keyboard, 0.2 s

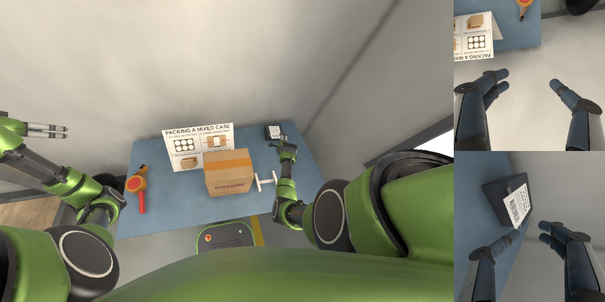R 367 832 600, 21 35 91, 8 -94 34, 30, tips 0 -24 146, 12 23 147, -12 23 147. L -591 398 314, -3 84 54, -100 -6 5, 66, tips 0 42 146, 12 -41 147, -12 -41 147. Base. Camera 958, 0 86 51, 100 0 0

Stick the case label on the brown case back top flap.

R> f3 w1
